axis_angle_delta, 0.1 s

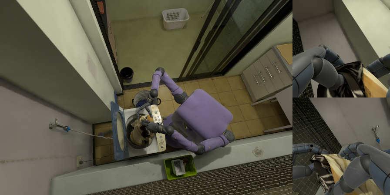R 457 -337 1387, 58 77 -27, 80 -60 2, 83, tips 17 -11 104, 26 92 106, 7 92 106. L 501 -311 1431, 35 -79 -50, -45 33 -83, 2, tips 14 -26 106, 26 -43 108, 7 -43 108. Camera 629 -160 2440, -26 -25 -93, -72 70 1

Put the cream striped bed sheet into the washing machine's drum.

right position: 1.7 2.3 -0.8; rotation: 0.46 0.40 0.79 0.1; thumb: 0.0 -0.1 0.0; middle: 0.0 0.1 0.0
left position: -0.1 0.1 0.2; rotation: -1.00 -0.03 -0.02 0.2; gripper: 0.0; thumb: 0.7 -3.7 -1.8; index: 0.0 2.6 -1.8; middle: 0.0 1.6 -1.0
